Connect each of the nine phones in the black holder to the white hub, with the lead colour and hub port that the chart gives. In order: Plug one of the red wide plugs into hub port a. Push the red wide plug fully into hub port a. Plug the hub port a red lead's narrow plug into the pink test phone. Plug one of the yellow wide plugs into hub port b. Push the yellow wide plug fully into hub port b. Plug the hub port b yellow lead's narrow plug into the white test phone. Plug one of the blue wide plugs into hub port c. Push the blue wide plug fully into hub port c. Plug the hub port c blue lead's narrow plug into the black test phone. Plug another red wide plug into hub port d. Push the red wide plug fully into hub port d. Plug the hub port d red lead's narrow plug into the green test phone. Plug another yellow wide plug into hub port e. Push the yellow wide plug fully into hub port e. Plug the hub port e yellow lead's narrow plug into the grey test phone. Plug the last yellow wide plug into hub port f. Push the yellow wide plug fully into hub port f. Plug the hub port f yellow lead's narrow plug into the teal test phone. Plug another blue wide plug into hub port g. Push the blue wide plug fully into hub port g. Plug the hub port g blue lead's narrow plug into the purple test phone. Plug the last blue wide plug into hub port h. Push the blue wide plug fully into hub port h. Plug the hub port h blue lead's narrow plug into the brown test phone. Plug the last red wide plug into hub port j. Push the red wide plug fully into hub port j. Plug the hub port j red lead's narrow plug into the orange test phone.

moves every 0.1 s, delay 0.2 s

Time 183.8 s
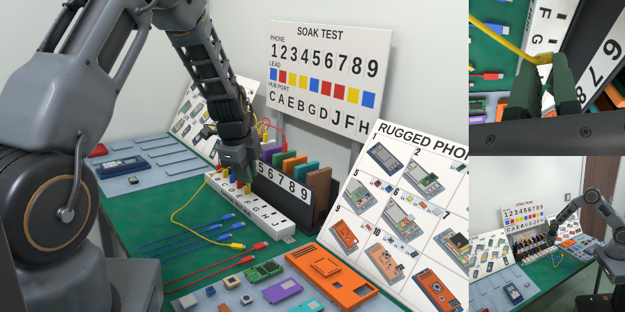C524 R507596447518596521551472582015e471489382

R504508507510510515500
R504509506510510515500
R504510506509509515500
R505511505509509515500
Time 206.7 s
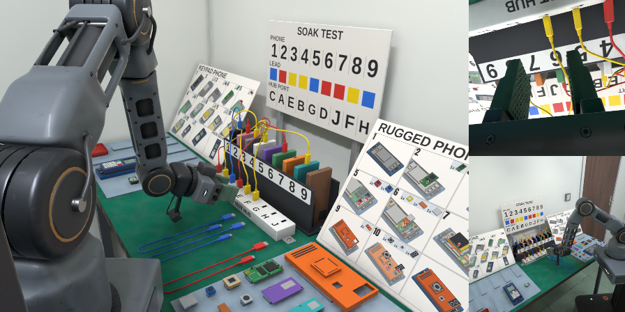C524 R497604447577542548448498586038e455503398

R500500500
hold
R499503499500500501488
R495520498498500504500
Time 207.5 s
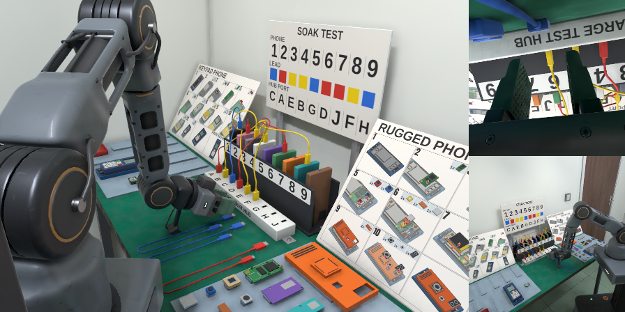C524 R495618446573549547446500584026e456510402

R500508500
hold
hold
R500503500500500501474
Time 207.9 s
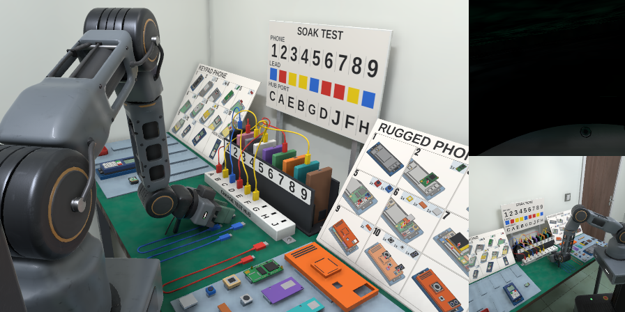C524 R495620446574549547446500584026e456513404

hold
hold
hold
hold
hold
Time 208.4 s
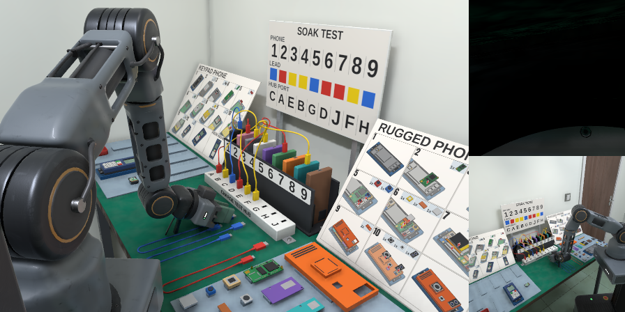C524 R495620446574549547446500584015e456513404

hold
R498503502
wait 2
R499503502
R500496502500502505500
R500482502500506511500
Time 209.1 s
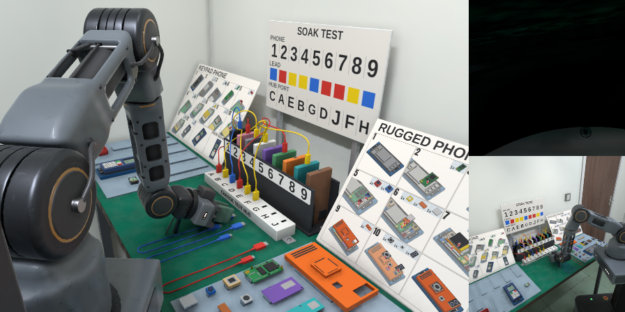C524 R495620446574549547446500584015e456513404

R501471501501509515500
R501468500502511516500
R502472500501512516500
R503474500501512516500
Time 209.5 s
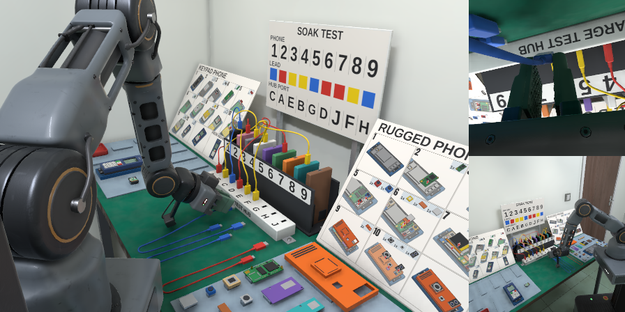C524 R495609446567564538459489591015e456500396

R504477499502512516500
R505480499502512515500
R506483500502512515500
R507485499502512515500
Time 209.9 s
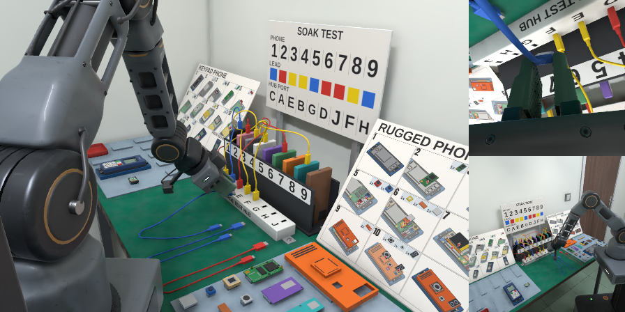C524 R496600446558576529477481595015e458490388

R507488499502512515500
R507490499503512515500
R508492499503512515500
R509495498503513515500
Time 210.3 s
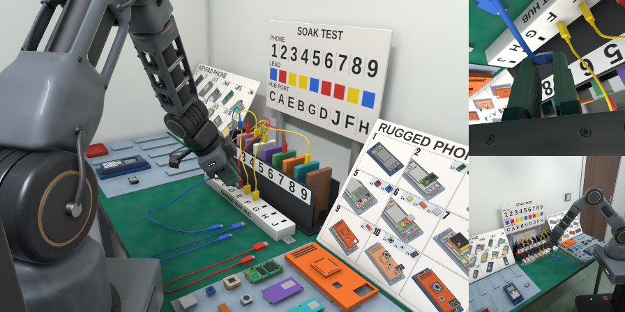C524 R500594446543587523502474597015e461486383

R509497499504513515500
R509499499505513514500
R510500498505512514500
R510502498505512514500
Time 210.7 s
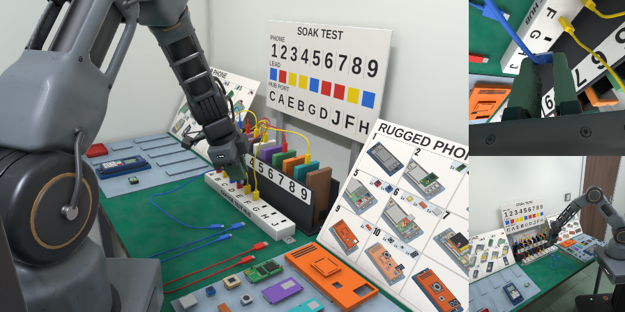C524 R503593445530593521522472593015e466486380

R510504499505512514500
R510506499506512514500
R510507499507512514500
R510508499507512514500
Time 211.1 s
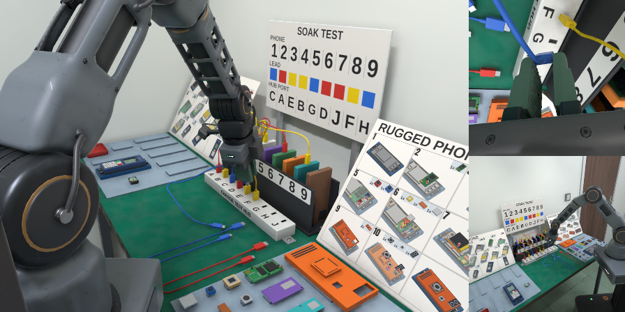C524 R507595445515596524544472585015e471487380

R510510499507512514500
R510511500507512514500
R510511500507512514500
R510511500508511514500
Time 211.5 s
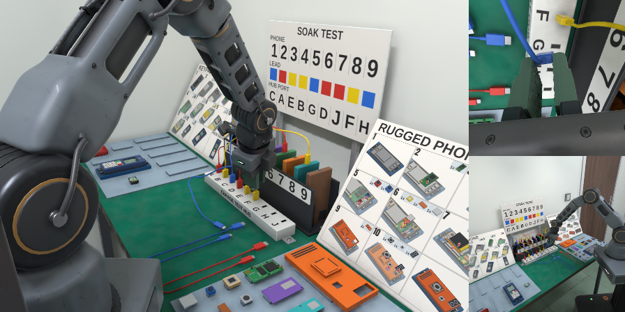C524 R512599445498594533566476572015e478491380

R509513500508511514500
R509513500508511515500
R509514501507509512500
R508514502505506508500
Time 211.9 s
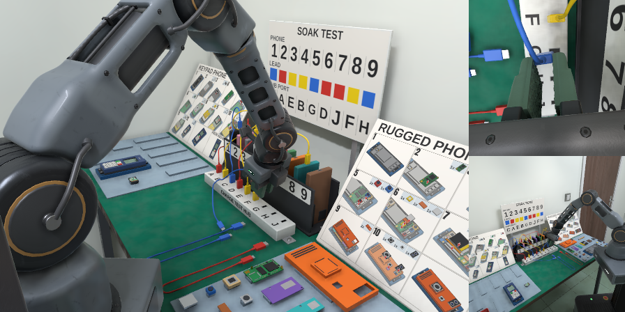C524 R515604445487589543579483559015e486496380

R505511502503503504500
R502505501501502502500
hold
hold
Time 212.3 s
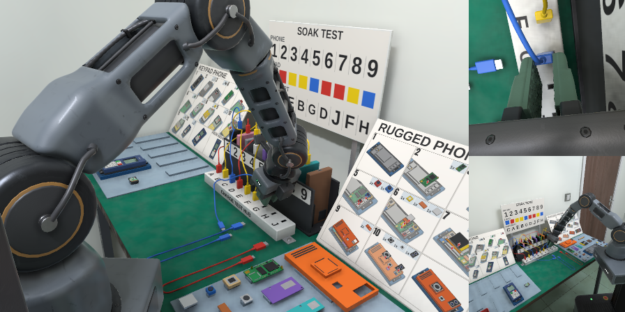C524 R518608445482586548583487554015e490501381

R500500500
R500502500
R501506500
R501508501
R501507500
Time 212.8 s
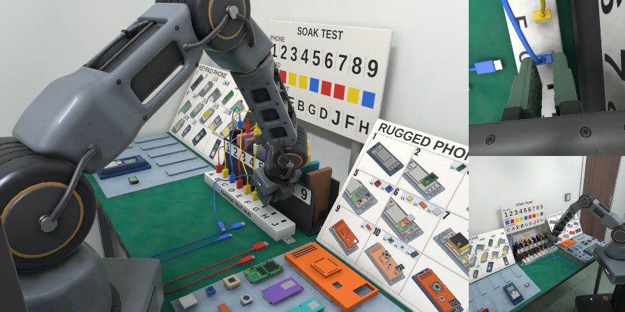C524 R518609446482586548584487553015e490502381

R499504500
R498503501
R498504501
R499506500
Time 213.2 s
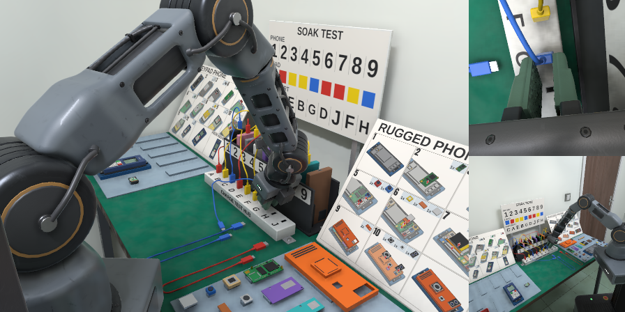C524 R518611446483586548584487553015e491503382

R499507500
R499508500
R499508500
hold
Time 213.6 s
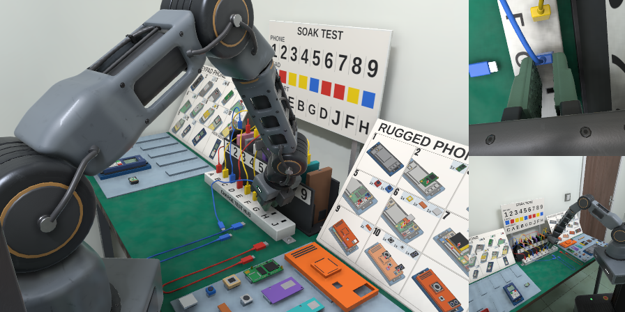C524 R518612446483585549584487553015e491504382

hold
R498505500
R498502500498500500510
R498502500499500500508
hold
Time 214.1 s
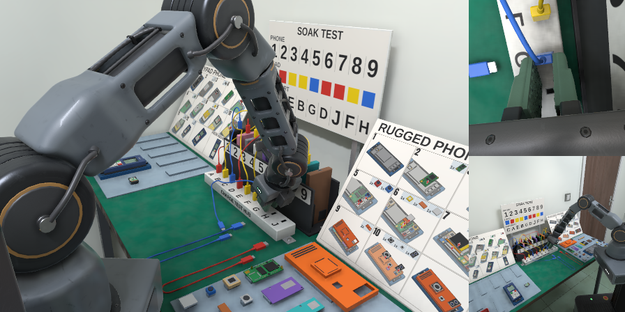C524 R518612446483586549584487553015e491504382

hold
hold
hold
R499498501
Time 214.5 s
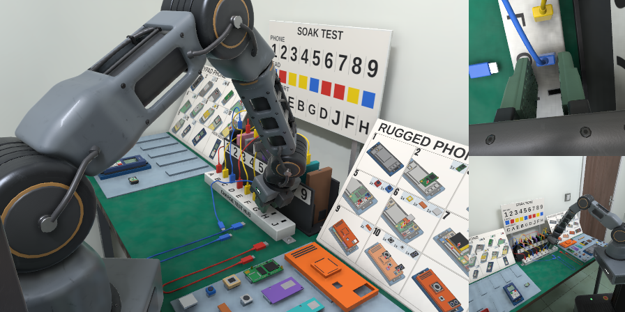C524 R518613446482586549584487553023e491504382

R496490506502500496500
R493482512504500493500
R492481513503500494500
R493486510501500498486
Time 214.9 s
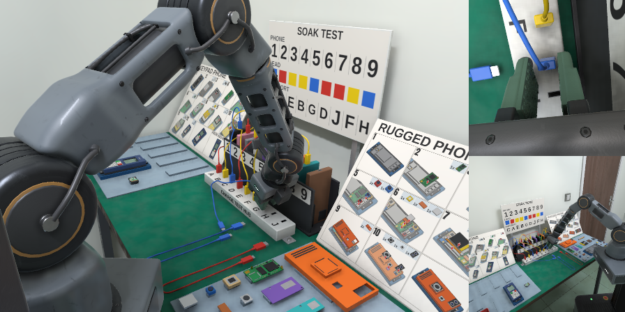C524 R516609448487585551583481553023e488501382

R497493506
R500499502
R502502501
R503503501
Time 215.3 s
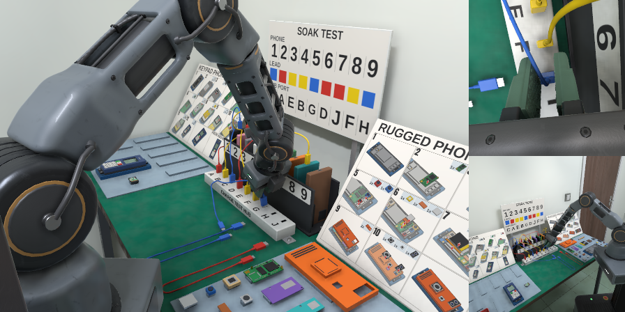C524 R514605451488585552582479553008e486499382

R503504501
R502506501
R501509501
R501511501
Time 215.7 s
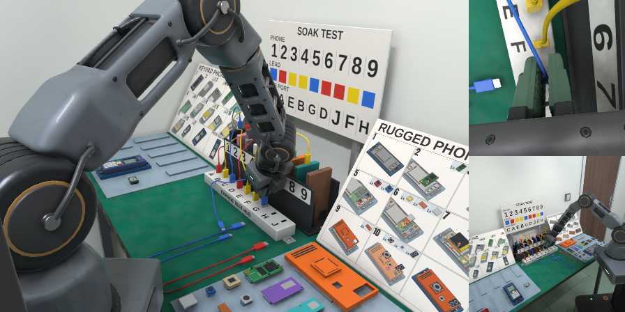C524 R515606451488585552582479553008e487500382

R500513501
R500511501
hold
R500511502
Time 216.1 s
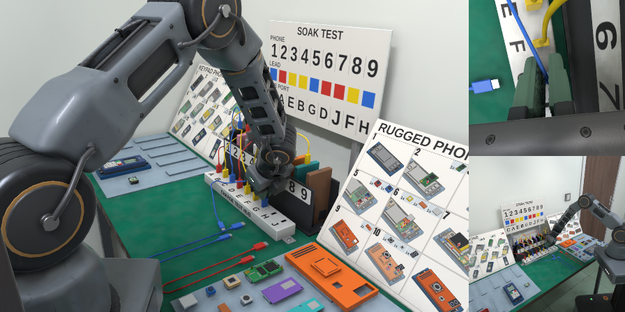C524 R516608451488585552582479553008e487501383

hold
hold
R499504502500499500520
R498497500
R499491495500500500500
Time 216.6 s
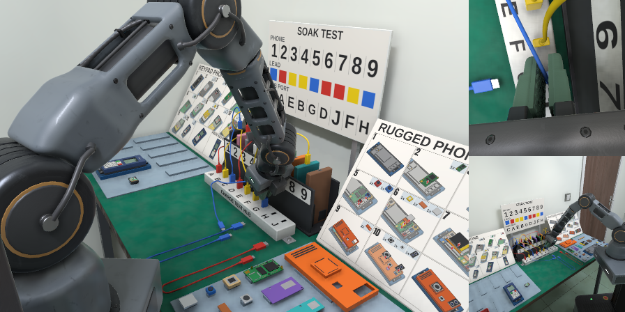C524 R515608451488585552582479553008e487501383

R499486489500500500524
R498488487496501500500
R495491489491502501500
R490492489486503502500
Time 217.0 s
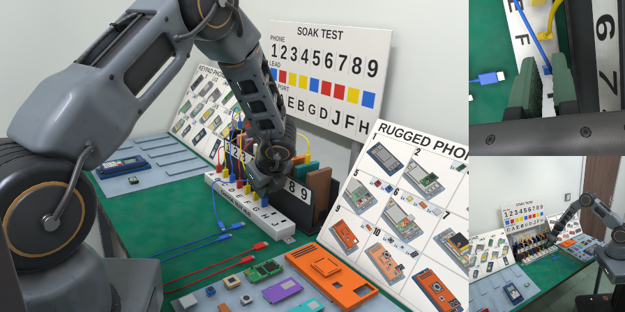C524 R515603447488587548583481553028e486496380

R487492487483503502500
R486492487481502501500
R486494488480502501500
R486496489480502500500
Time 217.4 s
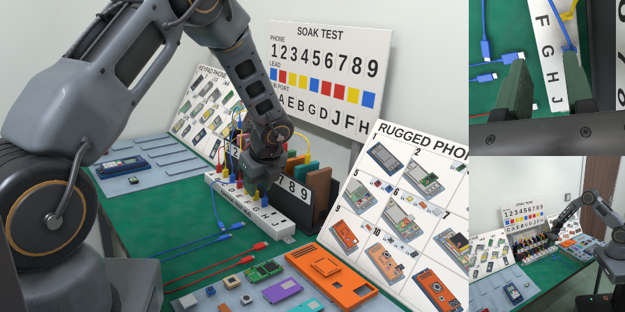C524 R510600442488595530585494553032e481492379

R487497490480501498500
R487498492480500497500
R487500493480500496500
R487501494481501495500
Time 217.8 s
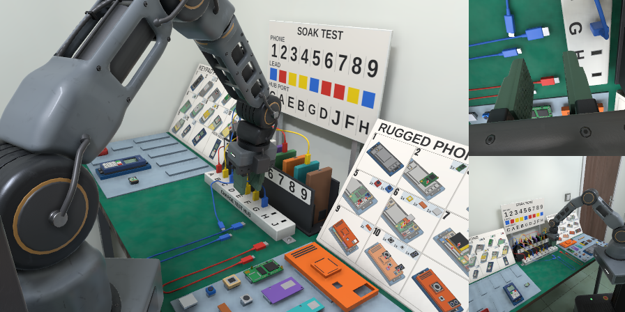C524 R504598438492600498586508551032e476493382

R488502495481501494500
R489503496481500493500
R490504497482500493500
R490504498482500492500
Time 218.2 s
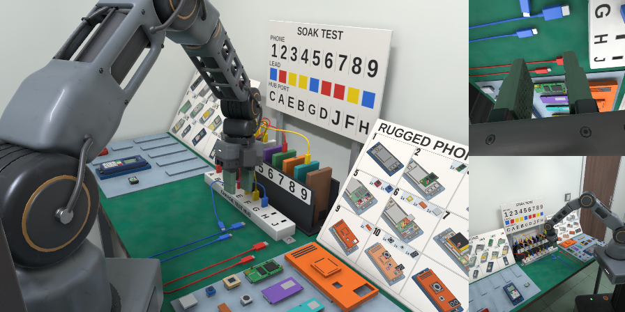C524 R499599435501596472587513547032e472497389

R491505498482500491500
R491506499483501490500
R492506499484501490500
R493506500484501490500
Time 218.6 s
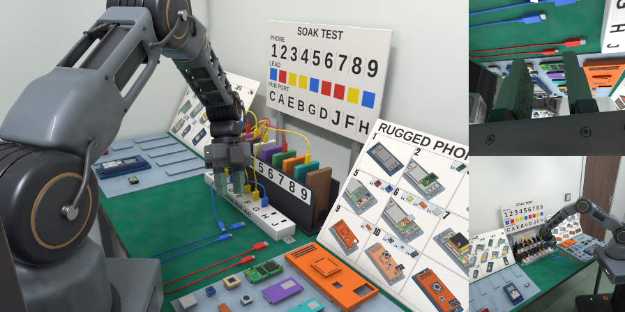C524 R496601435512586451589513544032e468505396

R494507500483501490500
R494508500483501489500
R495509501484502489500
R495509501485502488500
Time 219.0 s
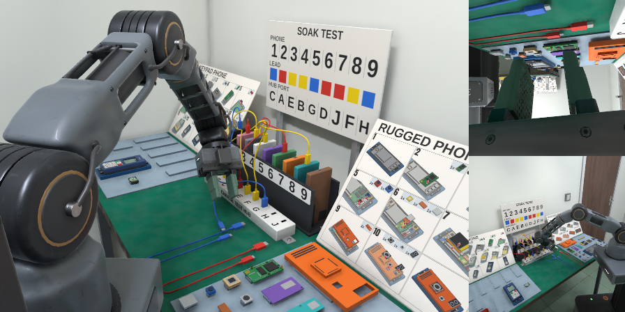C524 R493604435523570432591508540032e465517404

R497509501485502489500
R498508501488502491500
R499506501491502493500
R499503500495501496500
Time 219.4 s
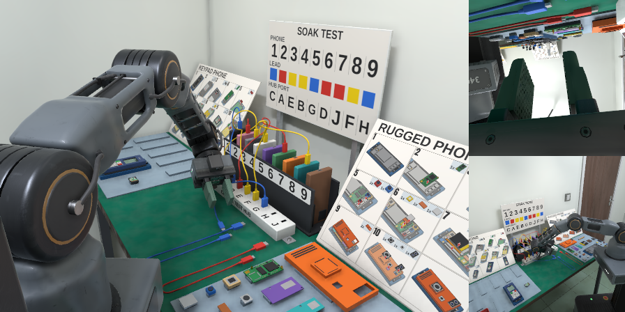C524 R492607435531550419593502536032e463533409

hold
hold
hold
R499517503500500500491
R499532504500501500500
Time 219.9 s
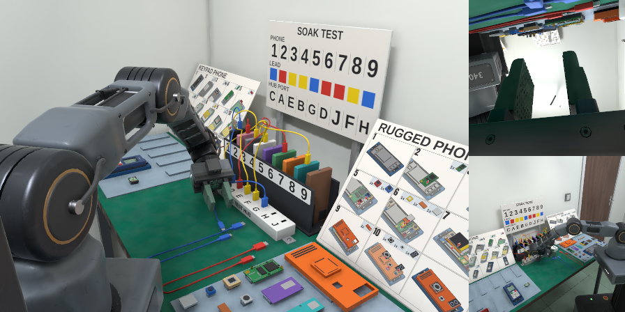C524 R492608435532545417594500535032e462536409

R499531503
R500520501
R500511500
R500507500
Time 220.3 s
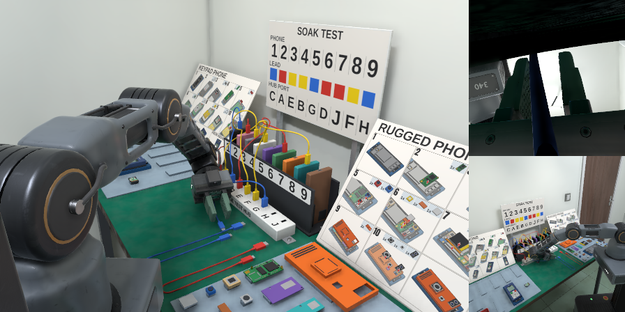C524 R491619437531545416594500534023e462549410

R500504500
R500504500501500501477
hold
hold
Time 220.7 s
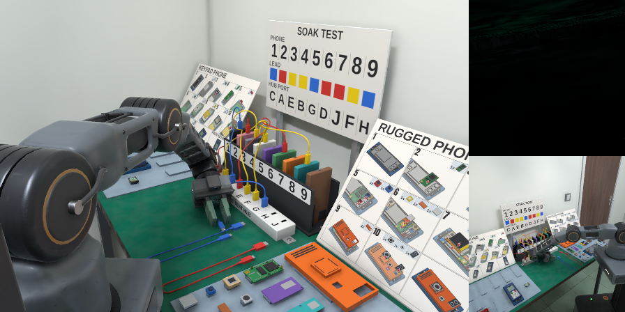C524 R491619437531545416594500534023e462550410

R500504500500500500500
R501504500
hold
hold
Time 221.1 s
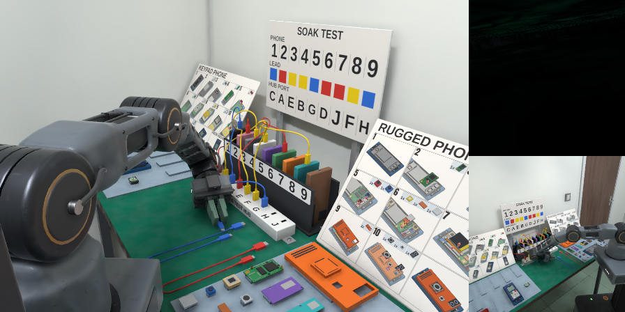C524 R491620437530545416594500534011e462550410

hold
R501483500505499502500
R501461500509499504500
R501445500514499506500
R500446499516498508500
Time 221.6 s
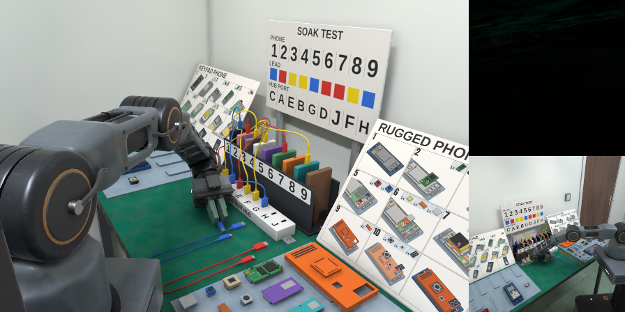C524 R491615437530549418594501535011e462538409

R500447501517498508500
R500447501518498508500
R500448501518498509500
R500448502517498509500
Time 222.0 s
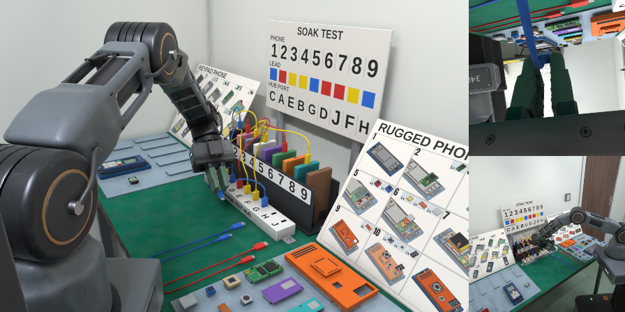C524 R491593437526569433593502538011e462508400

R501450503517498508500
R502451505517498508500
R505455507517497509500
R509460510518497509500
